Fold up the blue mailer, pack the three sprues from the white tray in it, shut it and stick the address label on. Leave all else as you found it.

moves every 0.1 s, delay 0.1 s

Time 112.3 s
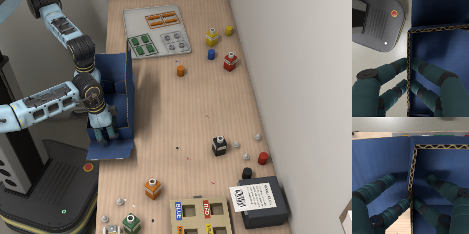C550 R447764454517598501493500600041t518471631i519529631m481508630r481494629e373698413 L428761491500600499600500505000t518505630i519493630m481493631r481505630e385709555

hold
Rt500509500i500492500r500507497
Rt500512501i500491500r500510494
Ri500490499r500512494
Ri500489499
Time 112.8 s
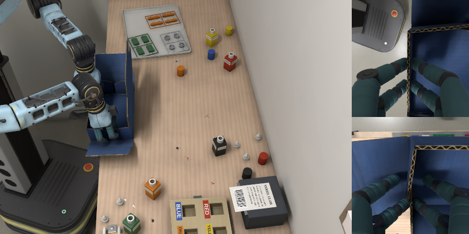C550 R446764454518598501494500600026t518480632i519523631m481508630r481494629e373699413 L428761491500600499600500505000t518505630i519493630m481493631r481505630e385709555

Ri500489498r500512493
Ri500490498
Ri500490497
Ri500490497
hold
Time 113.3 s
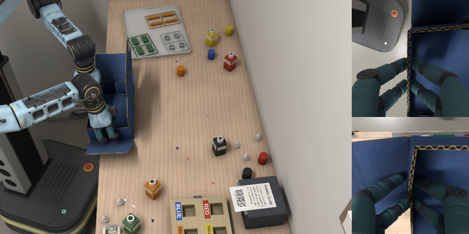C550 R446764454518598501494500600009t518483632i519509628m481508630r481494628e373699413 L428761491500600499600500505000t518505630i519493630m481493631r481505630e385709555

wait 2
Lt500490495i500516491m500519490r500481489
Lt500501500i500501500m500501500r500501500
L500501501t500502500i500498500m500498500r500502500
Lt500504500i500496500m500496500r500504500
Lt500511500i500489500m500490499r500510500
L499500500t500525500i500474500m500476499r500523501
